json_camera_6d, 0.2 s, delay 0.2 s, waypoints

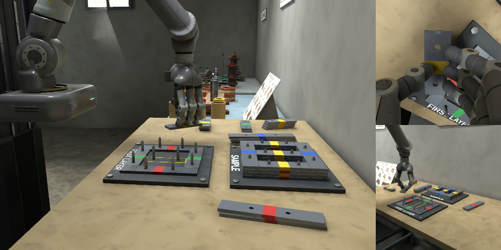R -11 -23 1081, 1 97 24, 46 21 -86, 15, tips 0 -20 176, 30 18 178, 0 18 178, -30 18 178. Base. Camera 334, -1 -97 -24
{"arm": {"position": [-0.011, -0.023, 1.081], "rotation": [0.887, -0.119, 0.447, 0.463, 0.211, -0.861], "gripper": 0.015, "thumb": [0.000, -0.020, 0.176], "index": [0.030, 0.018, 0.178], "middle": [0.000, 0.018, 0.178], "ring": [-0.030, 0.018, 0.178]}, "base": [0.000, 0.000, 0.000]}

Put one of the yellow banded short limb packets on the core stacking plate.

{"arm": {"position": [-0.045, 0.002, 0.975], "rotation": [0.997, -0.019, 0.071, 0.074, 0.239, -0.968], "gripper": 0.001, "thumb": [0.000, 0.002, 0.166], "index": [0.030, 0.007, 0.174], "middle": [0.000, 0.007, 0.174], "ring": [-0.030, 0.007, 0.174]}, "base": [0.000, 0.000, 0.001]}
